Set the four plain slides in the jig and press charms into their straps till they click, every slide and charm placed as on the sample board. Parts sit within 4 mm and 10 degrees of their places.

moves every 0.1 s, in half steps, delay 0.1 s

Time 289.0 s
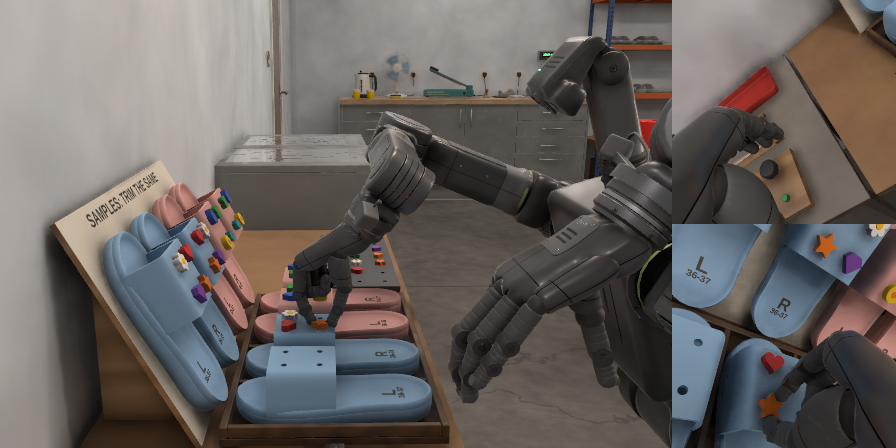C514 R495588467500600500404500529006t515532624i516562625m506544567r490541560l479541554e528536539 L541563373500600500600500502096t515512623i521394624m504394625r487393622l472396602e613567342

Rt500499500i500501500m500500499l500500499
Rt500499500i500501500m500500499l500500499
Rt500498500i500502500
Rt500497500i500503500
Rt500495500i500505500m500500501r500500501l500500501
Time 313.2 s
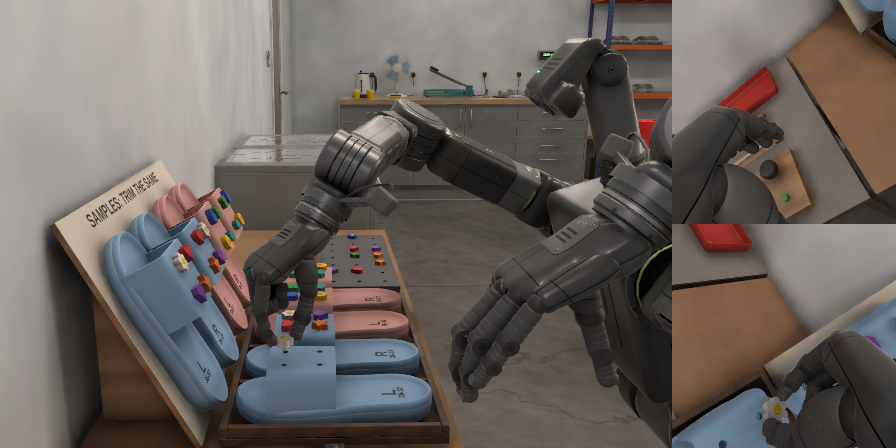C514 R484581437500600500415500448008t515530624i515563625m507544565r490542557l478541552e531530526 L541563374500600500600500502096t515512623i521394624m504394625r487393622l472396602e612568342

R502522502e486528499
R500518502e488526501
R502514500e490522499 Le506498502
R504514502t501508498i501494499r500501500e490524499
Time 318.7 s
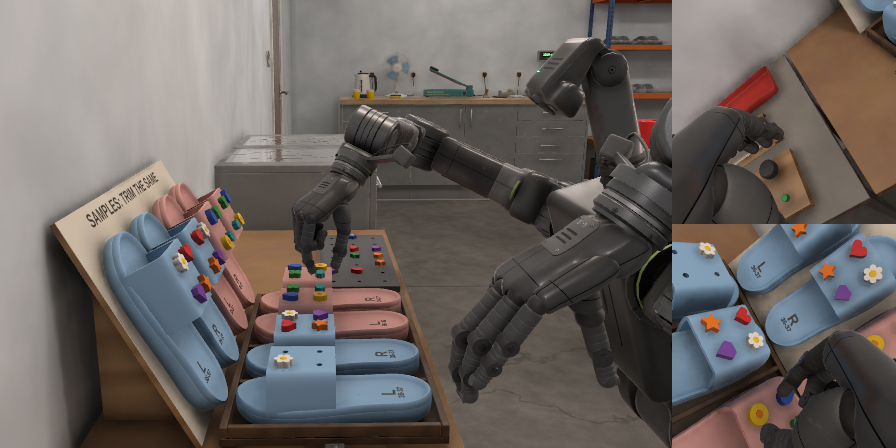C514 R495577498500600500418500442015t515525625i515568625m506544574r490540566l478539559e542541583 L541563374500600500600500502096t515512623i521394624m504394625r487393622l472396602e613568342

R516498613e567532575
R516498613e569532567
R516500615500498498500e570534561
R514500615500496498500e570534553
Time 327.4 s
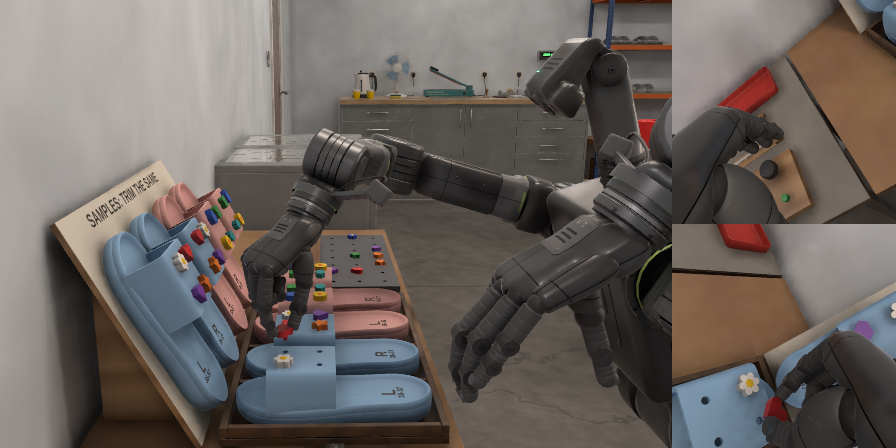C514 R483582445501600500425500434007t516532624i516563626m507544566r490542559l479541553e525544537 L541563374500600500600500502096t515512623i521394624m504394625r487393622l472396602e612568342

R502496504
hold
R502496504
hold
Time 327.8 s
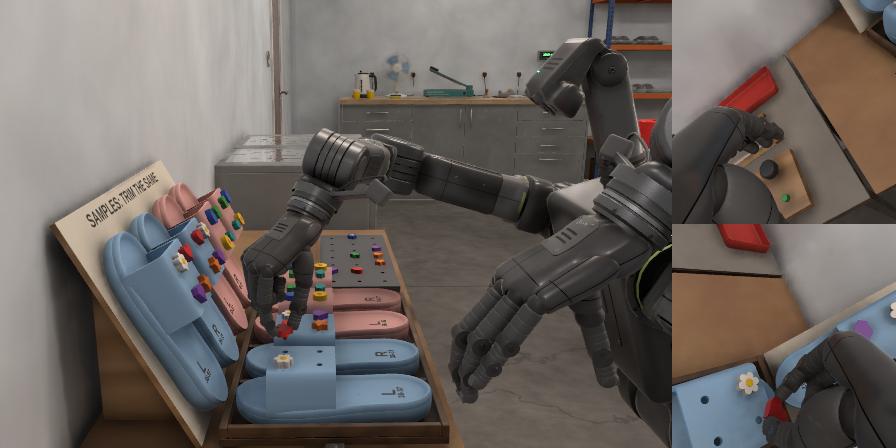C514 R483581445501600500425500434007t515531624i516563626m507544567r490541560l479540555e525544537 L541563374500600500600500502096t515512623i521394624m504394625r487393622l472396602e612568342

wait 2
R502506502500504500500
R502516504500508500500
R502522504500508500500
R502520504
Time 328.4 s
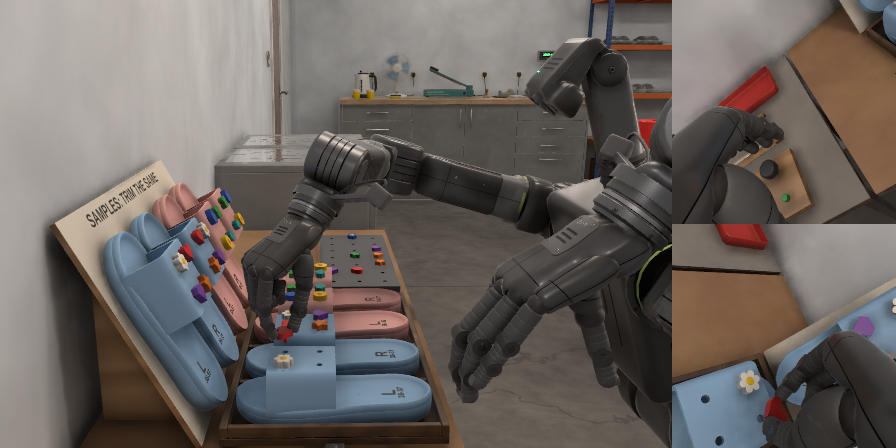C514 R483583446501600500423501436007t515531624i516563626m507544567r490541560l479540555e524545537 L541563373500600500600500502096t515512623i521394624m504394625r487393622l472396602e612568342

R502516502
R502512502e500500498
R502506502
hold
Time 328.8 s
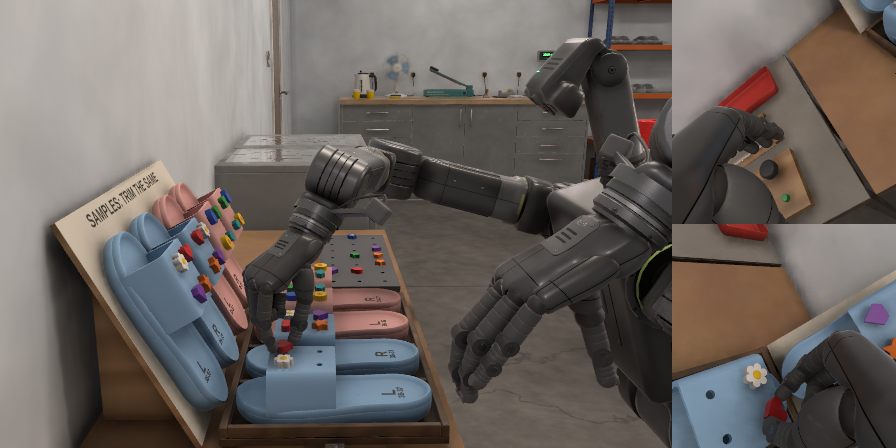C514 R483587446501600500422501437007t515531624i516563626m507544567r490541560l479540555e524546538 L541563374500600500600500502096t515512623i521394624m504394625r487393622l472396602e612568342

hold
hold
Rt500502499i500497499
Rt500501500i500501500
Rt500499500
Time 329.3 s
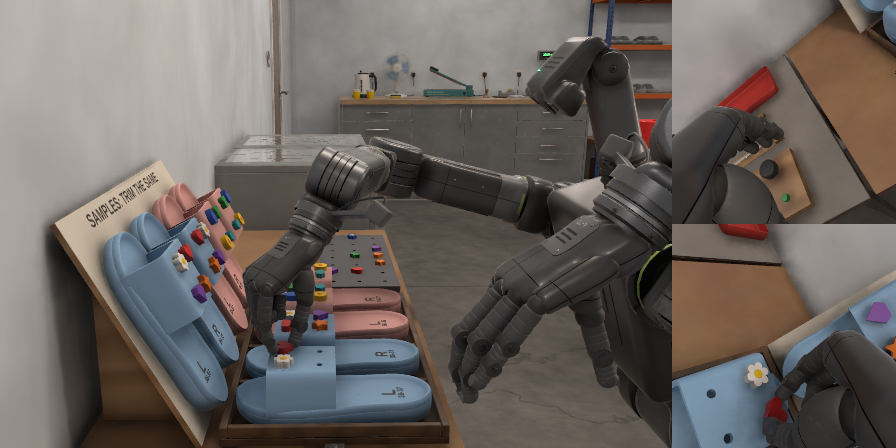C514 R483588446501600500422501437008t515531624i515563626m507544567r490541560l479540555e524546538 L541563373500600500600500502096t515512623i521394624m504394625r487393622l472396602e613567342

Rt500498500i500502500
Rt500498500i500502500
Rt500497500i500503500
Rt500496500i500504500m500500502r500500502l500500502
Rl500500503
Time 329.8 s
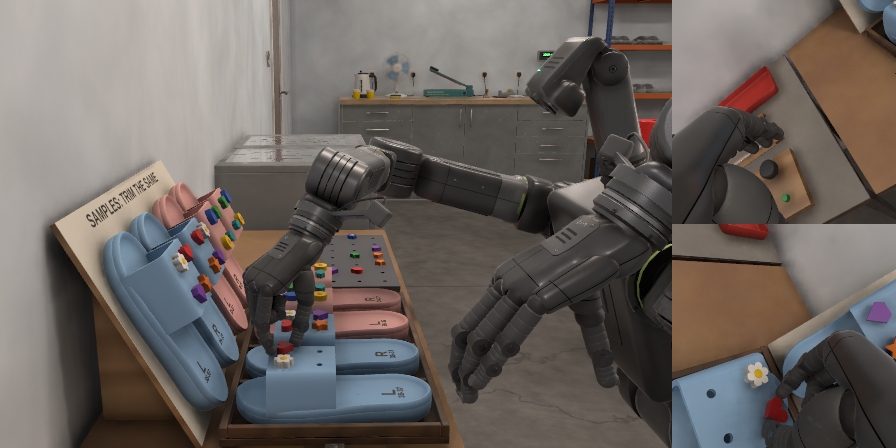C514 R483588446501600500422501437012t515528625i516566626m507544567r490541560l479540555e524546538 L541563373500600500600500502096t515512623i521394624m504394625r487393622l472396602e613567342

Rm500501503
Ri499500500m500500502r500500502
Rm500500502r500500502l500500502
Rm500500502r500500502
Rm500500502r500500502
Rm500500502l501499501
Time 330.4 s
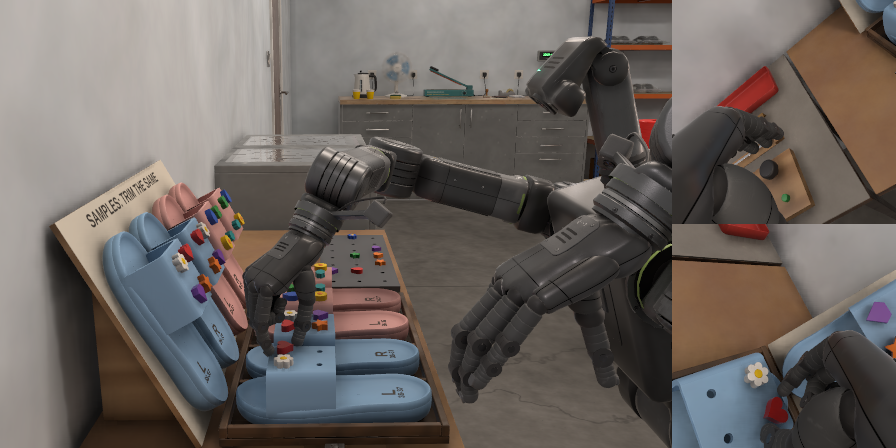C514 R483588446501600500422501437016t515525624i515569626m507544572r490541564l478540559e524546538 L541563374500600500600500502096t515512623i521394624m504394625r487393622l472396602e613567342

hold
R502494502m499500502r500499501
R502488502
R504482502
R508480507m500500501
R515482513
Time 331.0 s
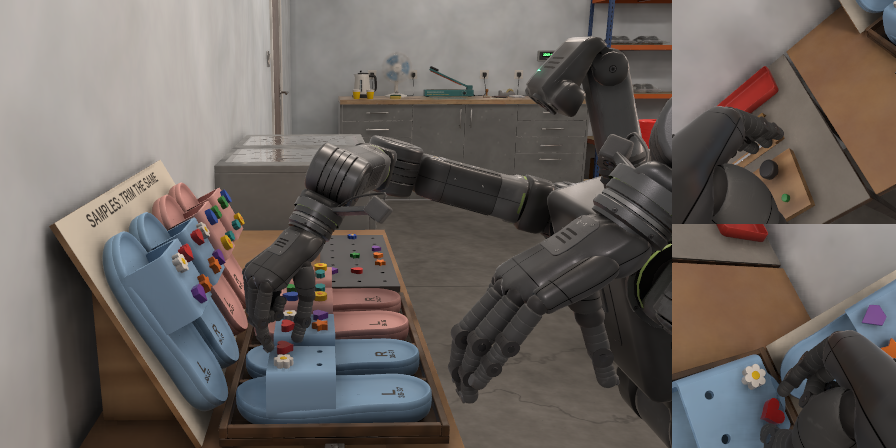C514 R483586446501600500422500437016t515525624i515569626m506544574r490540566l479539560e524545538 L541563374500600500600500502096t515512623i521394624m504394625r487393622l472396602e613567342

R525490520
R527498520
R517506513500502500500
R508516507
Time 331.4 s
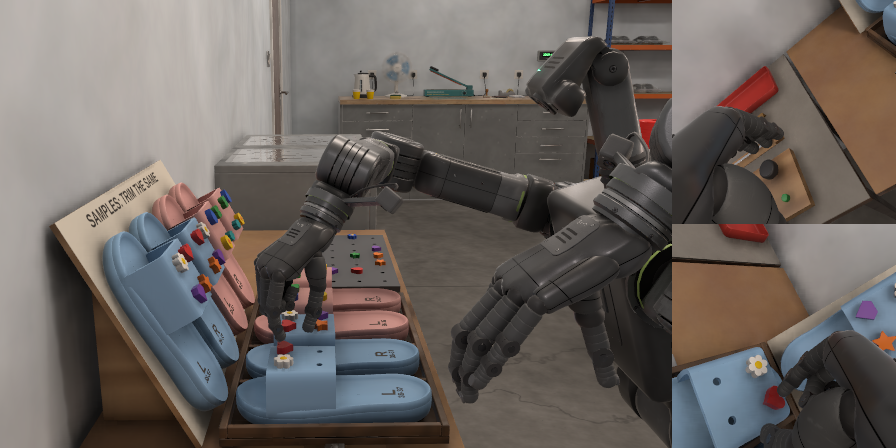C514 R487584449500600500422500437016t515525624i515569626m506544574r490540566l479539560e525544542 L541563374500600500600500502096t515512623i521394624m504394625r487393622l472396602e613567342

R504528502500500500500
R502530502
R502528504
hold
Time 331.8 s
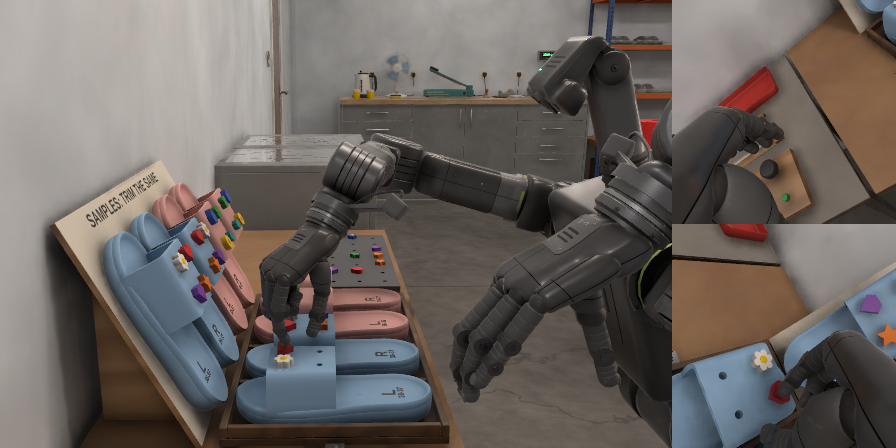C514 R488586449499600498422498438015t515525624i515567625m506544574r490540566l479539560e525545543 L541563374500600500600500502096t515512623i521394624m504394625r487393622l472396602e613567342

hold
R504526504
R504516504i500502501
R504500504
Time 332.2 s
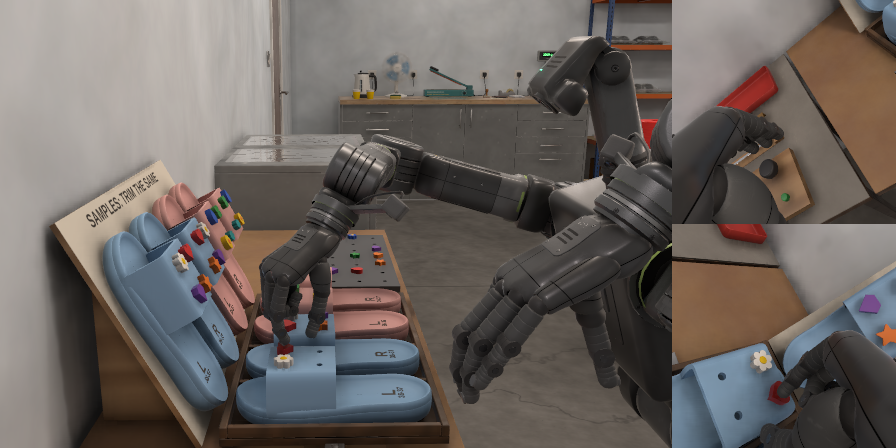C514 R488586449498600498422497438015t515525624i515567625m506544574r490540566l479539560e525546543 L541563374500600500600500502096t515512623i521394624m504394625r487393622l472396602e613567342

R505480516i501502501
R509460535e510474523
R515452563e516472551
R523470592i499499500e520488580
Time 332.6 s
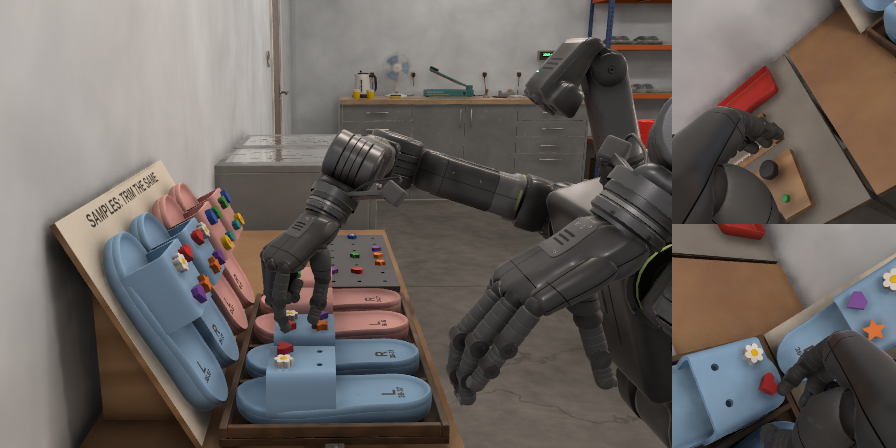C514 R489581454500600500422500438016t515525624i516569626m506544574r490540566l479539560e526543546 L540563373500600500600500502096t515512623i521394624m504394625r487393622l472396602e612568342

R524490610i499499499e525508600
R524498616e532512605
R524500616500502498500e539512599
R524498614e547514598
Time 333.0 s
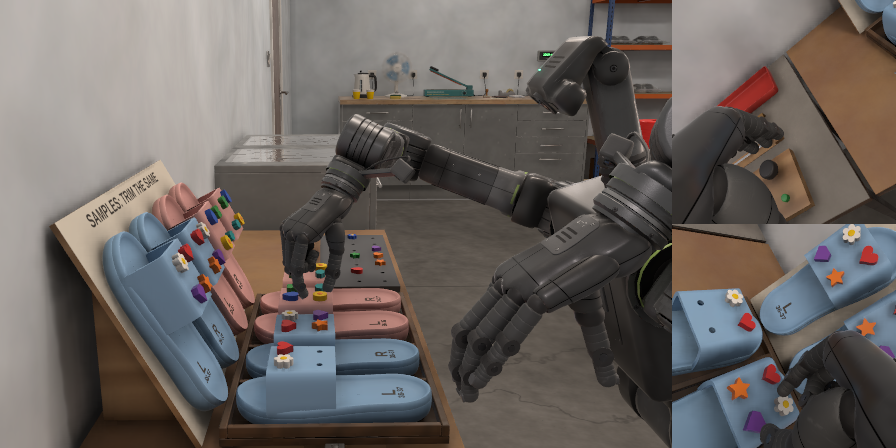C514 R493579477500600500422500438016t515525624i515568625m506544574r490540566l479539560e531543566 L541563374500600500600500502096t515512623i521394624m504394625r487393622l472396602e613567342

R526498614e553518594
R526498614e560522591
R524500614e566522585
R524498616
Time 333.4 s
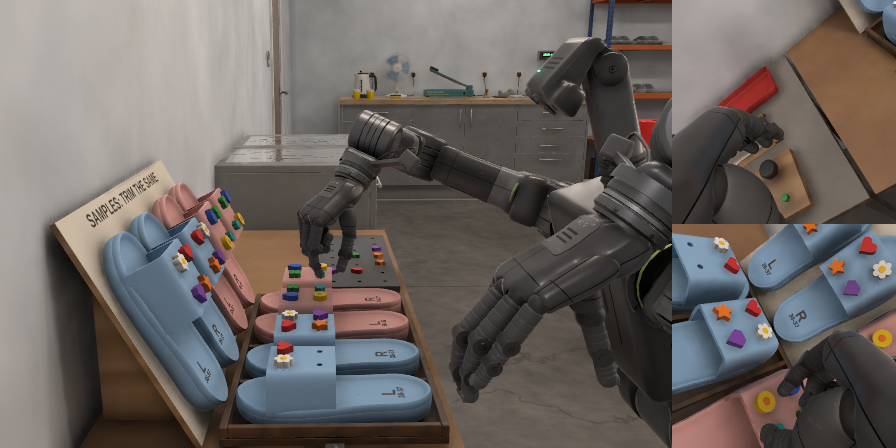C514 R498579500500600499421500438016t515525624i515568625m506544574r490540566l479539560e542547586 L541563374500600500600500502096t515512623i521394624m504394625r487393622l472396602e613568342

R524498614
R526500616500502500500
R524500616
R524498614
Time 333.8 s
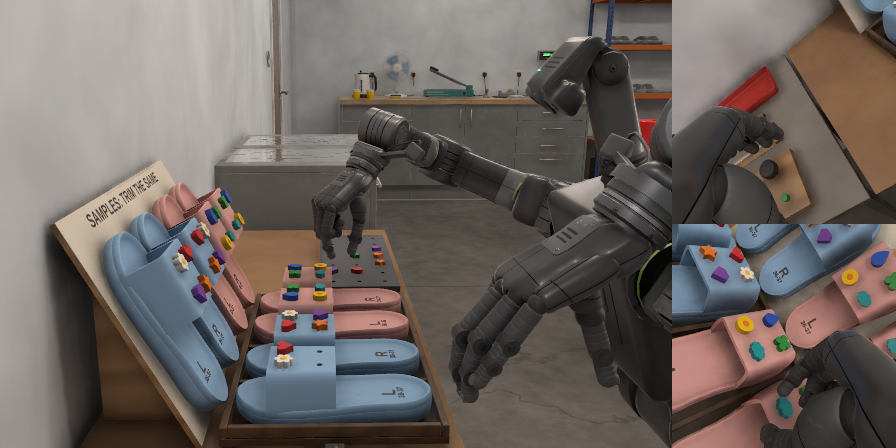C514 R503579525500600499421499439016t515525624i515568625m506544574r490540566l479539560e559553603 L541563374500600500600500502096t515512623i521394624m504394625r487393622l472396602e613567342

R524498614
R524498612
R524500614502502498500
R524498614
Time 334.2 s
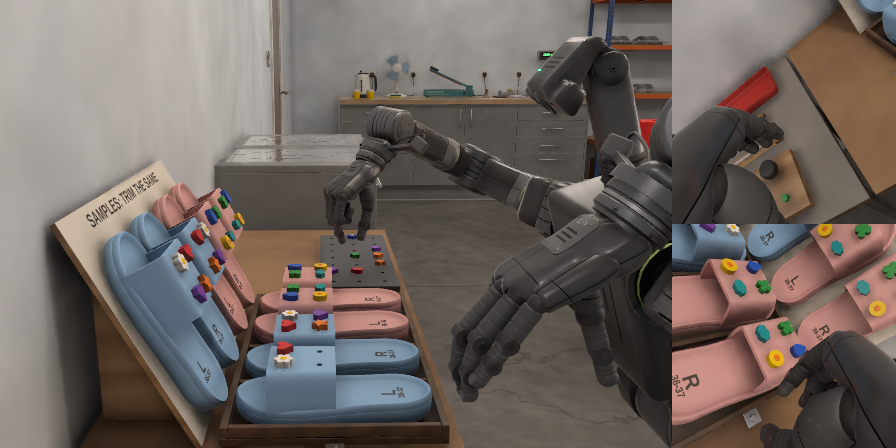C514 R507579549500600499421499439016t515525624i515568625m506544574r490540566l479539560e577559613 L541563374500600500600500502096t515512623i521394624m504394625r487393622l472396602e613567342

R524500612
R524502612
R526506614
R526510612
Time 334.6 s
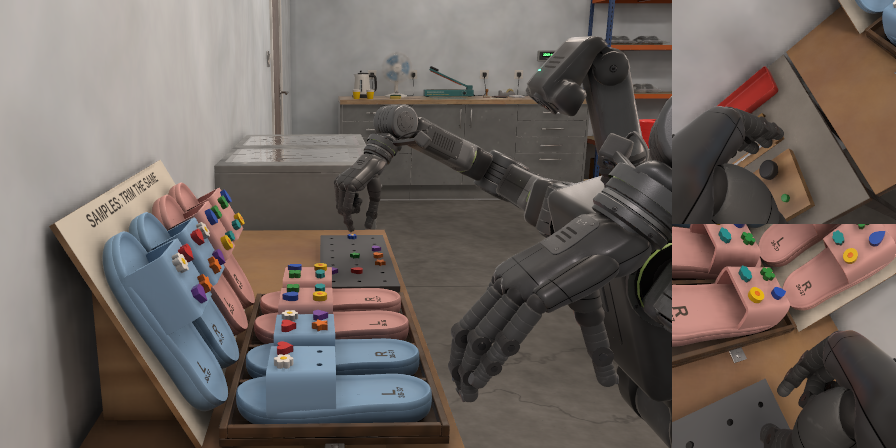C514 R512580573500600500420500440016t515525624i515568625m506544574r490540566l479539560e592563617 L541563374500600500600500502096t515512623i521394624m504394625r487393622l472396602e613567342

R524518610500502500500
R522524610e542514503
R522532608e534514502
R522538604e530512500
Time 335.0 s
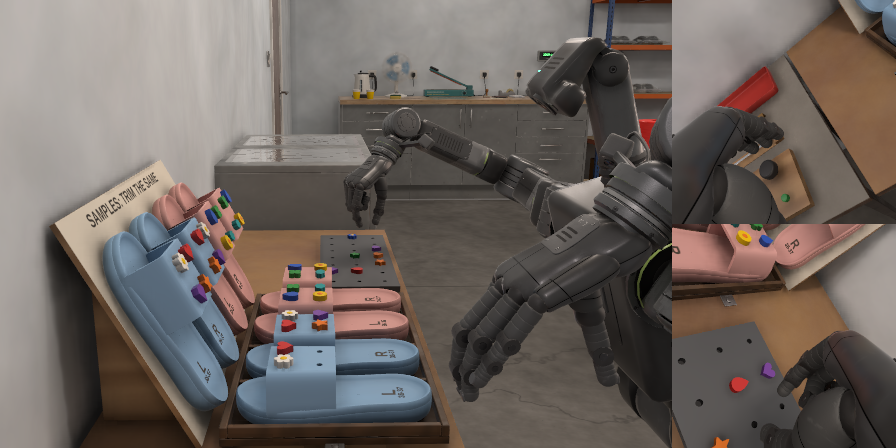C514 R517584596500600499420500440016t515525624i515568625m506544574r490540566l479539560e604566618 L541563374500600500600500502096t515512623i521394624m504394625r487393622l472396602e613568342

R523544602e528508500
R523550600e518506499
R518552586
R513554563
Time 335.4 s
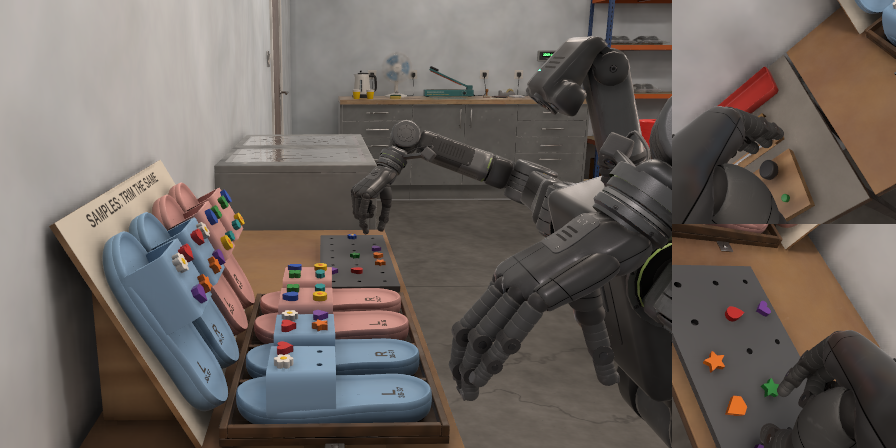C514 R521594618500600499420500440016t515525624i515568625m506544574r490540566l479539560e609568617 L541563374500600500600500502096t515512623i521394624m504394625r487393622l472396602e613567342

R507550537502502500500
R505544514
R502530502
hold
